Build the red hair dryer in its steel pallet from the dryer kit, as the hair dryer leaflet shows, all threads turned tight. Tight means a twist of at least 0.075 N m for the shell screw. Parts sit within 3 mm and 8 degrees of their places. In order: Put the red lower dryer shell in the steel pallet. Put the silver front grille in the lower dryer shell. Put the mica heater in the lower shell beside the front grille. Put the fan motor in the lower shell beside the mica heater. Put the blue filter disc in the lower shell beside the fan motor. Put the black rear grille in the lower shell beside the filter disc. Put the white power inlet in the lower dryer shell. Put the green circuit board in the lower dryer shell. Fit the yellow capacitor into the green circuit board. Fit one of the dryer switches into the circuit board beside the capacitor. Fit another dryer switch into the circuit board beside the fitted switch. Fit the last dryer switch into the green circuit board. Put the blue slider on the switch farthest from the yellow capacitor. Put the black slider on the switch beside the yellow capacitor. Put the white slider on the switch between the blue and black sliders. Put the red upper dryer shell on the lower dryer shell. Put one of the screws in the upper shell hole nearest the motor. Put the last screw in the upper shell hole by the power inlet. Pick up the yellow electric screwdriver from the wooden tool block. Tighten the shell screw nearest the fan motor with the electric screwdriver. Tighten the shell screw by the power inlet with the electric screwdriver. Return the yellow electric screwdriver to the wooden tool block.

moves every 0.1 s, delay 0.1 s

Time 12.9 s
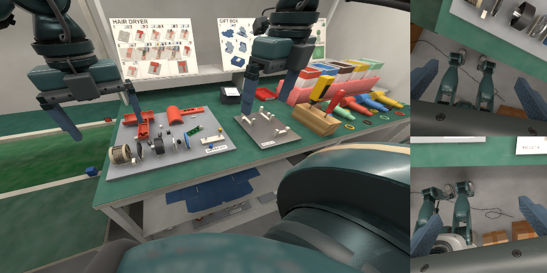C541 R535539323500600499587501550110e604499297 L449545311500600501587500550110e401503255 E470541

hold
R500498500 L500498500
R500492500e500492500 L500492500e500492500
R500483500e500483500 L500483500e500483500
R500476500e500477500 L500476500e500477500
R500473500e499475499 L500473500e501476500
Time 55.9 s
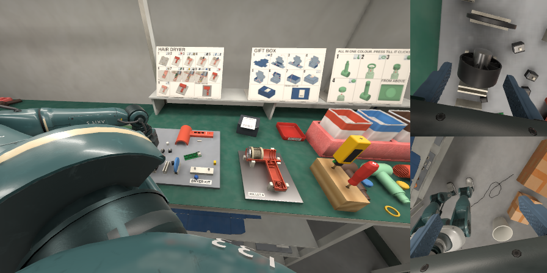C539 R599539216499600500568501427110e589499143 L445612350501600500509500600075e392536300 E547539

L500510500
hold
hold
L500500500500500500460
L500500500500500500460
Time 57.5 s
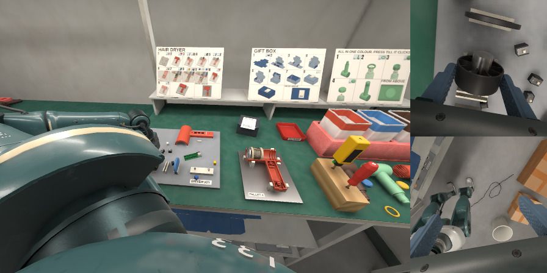C539 R599539216499600500568501427110e589499143 L445615350501600500509500600064e392537301 E547539

L501457500e497501491
L504455501e499503497
L508459501e502503505
L520469502
L532480503
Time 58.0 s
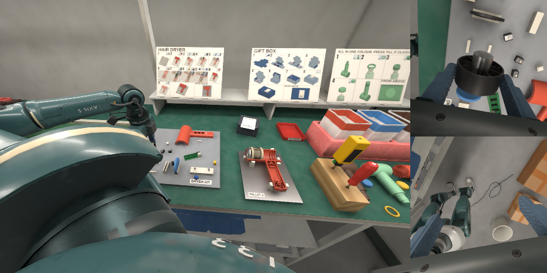C539 R599539216499600500568501427110e589499143 L446593350501600500509499600064e391537298 E547539

L544490504
L552497504
L556501504
L558501505
L557500505
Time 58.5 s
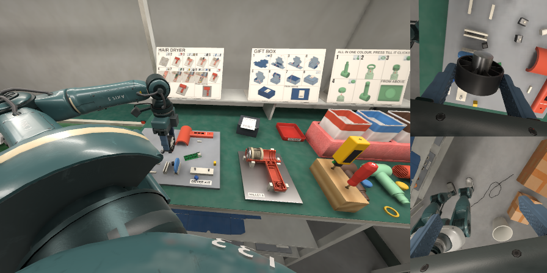C539 R599539216499600500568501427110e589500143 L469588352500600500509500600064e402538319 E547539

L557500504
L556500504
L557500504
L557500504
L557500504
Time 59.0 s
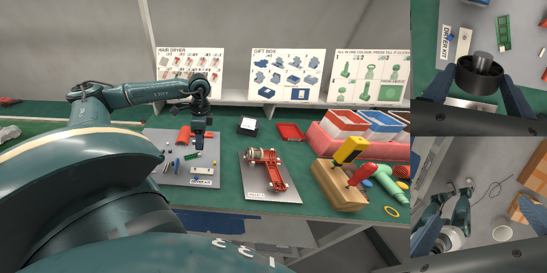C539 R599539216499600500568501427110e589500143 L499588354500600500509500600064e426541341 E547539

L557500505e554500521
L557500505501499499500
L558499505
L557500504
L557500505
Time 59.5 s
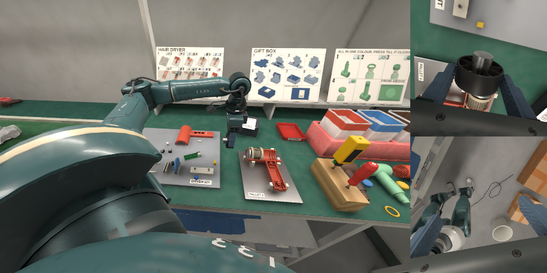C539 R599539216499600500568501427110e589499143 L530588356500600500508500600064e455541351 E547539

L557500505
L557499505
L556499505
L549501505
L541504504
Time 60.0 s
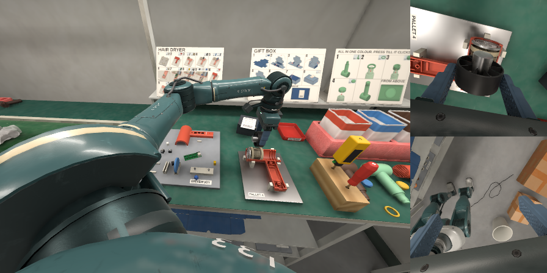C539 R599539216499600500568501427110e589499143 L560588358500600500508500600064e485541349 E547539

L531512504
L523520503
L512529503
L503532502
L499530501
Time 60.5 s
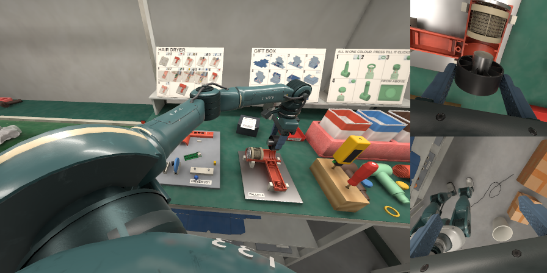C539 R599539216499600500568501427110e589499143 L575596359501600500508500600064e501544343 E547539

L499523501
L500513500
hold
L500500500
hold
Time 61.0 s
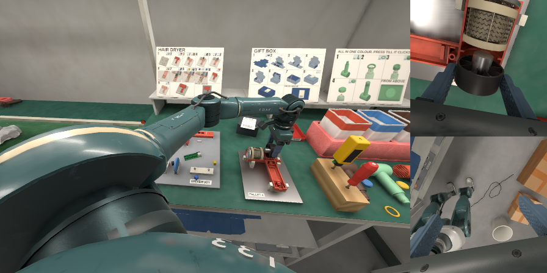C539 R599539216499600500568501427110e589499143 L575606359501600500508500600064e501549343 E547539

L499500500
L499505500
L498510500
L499513500
L499513500
L500511500
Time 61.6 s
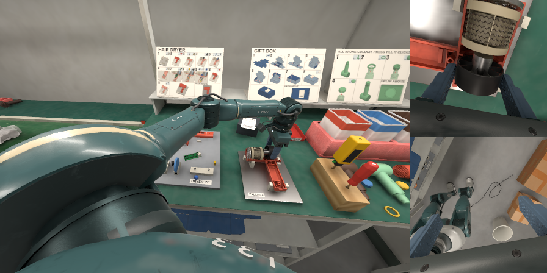C539 R599539216499600500568501427110e589499143 L575610359501600500508500600064e501550343 E547539

L500507500
L500503500
hold
hold
L500501500500500500510
L500501500500500500509
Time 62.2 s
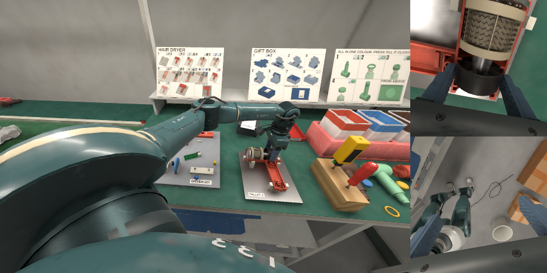C539 R599539216499600500568501427110e589499143 L575613360501600500508500600064e501552342 E547539

hold
hold
L500494500
L500483500
L500477500
